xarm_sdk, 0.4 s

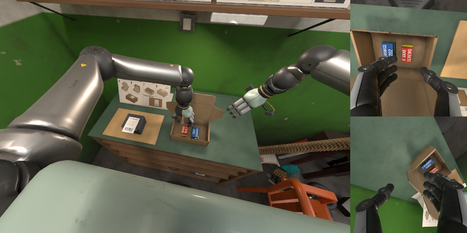R 565 -225 1060, 10 32 -94, -73 66 15, 65, tips 0 -42 145, 23 41 147, 0 41 147, -23 41 147. L 512 39 945, 2 -5 -100, 0 100 -5, 49, tips 0 34 145, 23 -33 147, 0 -33 147, -23 -33 147. Base. Head 11 54. Camera 128 12 1533, 57 12 -81, 20 -98 0
right.set_servo_cartesian([564.7, -225.1, 1059.7, 171.0, 17.5, -134.8])
right.set_gripper_position(438)
right.move_thumb(0.0, -42.0, 144.8)
right.move_index(23.0, 40.8, 146.6)
right.move_middle(0.0, 40.7, 146.5)
right.move_ring(-23.0, 40.6, 146.7)
left.set_servo_cartesian([511.8, 39.4, 944.7, -177.3, 0.9, 179.8])
left.set_gripper_position(331)
left.move_thumb(0.0, 34.1, 144.8)
left.move_index(23.0, -32.8, 146.6)
left.move_middle(0.0, -32.7, 146.6)
left.move_ring(-23.0, -32.5, 146.5)
base.move(0.0, 0.0, 0.0)
head.move(11.5, 54.4)

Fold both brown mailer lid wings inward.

right.set_servo_cartesian([571.1, -199.2, 1062.5, 171.0, 17.5, -134.8])
right.set_gripper_position(441)
right.move_thumb(0.0, -42.5, 144.8)
right.move_index(23.0, 41.1, 146.6)
right.move_middle(0.0, 40.2, 146.6)
right.move_ring(-23.0, 41.4, 146.7)
left.set_servo_cartesian([503.8, 99.3, 1028.9, -174.5, 1.8, 175.8])
left.set_gripper_position(366)
left.move_thumb(0.0, 36.4, 144.7)
left.move_index(23.0, -35.7, 146.6)
left.move_middle(0.0, -35.6, 146.6)
left.move_ring(-23.0, -35.4, 146.5)
base.move(0.1, 0.0, 0.0)
